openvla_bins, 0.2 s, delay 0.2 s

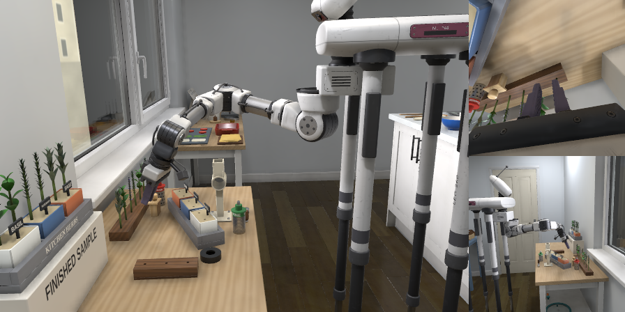R -266 130 1159, -38 86 33, -23 26 -94, 20. Base. Camera 539, -3 -97 -25

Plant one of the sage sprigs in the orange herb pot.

116 138 131 131 133 138 47 128 128 128
